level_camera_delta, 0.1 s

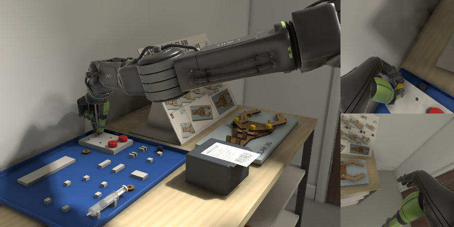R 531 88 1046, 0 100 0, -29 0 96, 96, tips 15 -12 123, 21 106 124, 4 106 125, -13 107 122, -28 104 102. L -208 410 1042, -3 100 4, 47 5 -88, 8, tips 15 -33 125, 24 -56 126, 6 -57 126, -10 -40 66, -21 -39 60. Base. Camera 450, 0 33 94, 100 0 0

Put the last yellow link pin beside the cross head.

R500500500500500500500 L500488500500500500492t501488496i499503499m500504498r500500497l501500497 B500500500
